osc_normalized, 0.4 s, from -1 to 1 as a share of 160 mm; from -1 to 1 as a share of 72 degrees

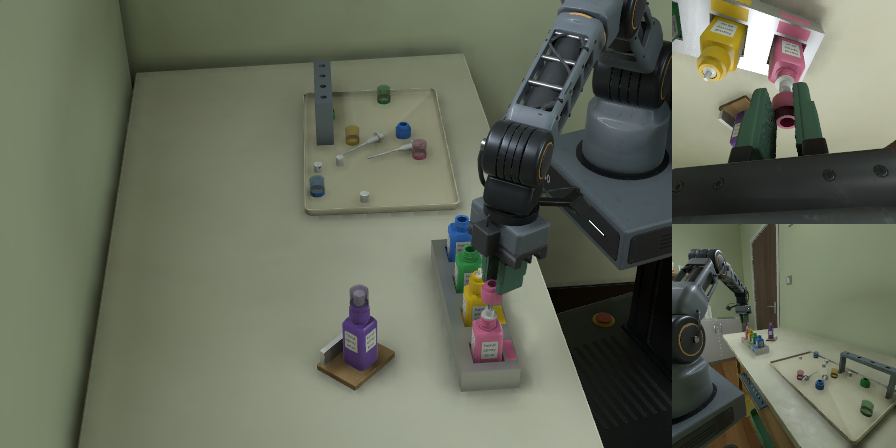R 494 365 160, 5 1 -100, -20 98 0, 18. Base. Camera 1086 1373 1082, -27 -76 -58, -93 36 -3

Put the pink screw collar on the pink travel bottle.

[0.011, -0.006, -0.067, 0.000, 0.000, 0.000, 1.00, 0.000, 0.000, 0.000]
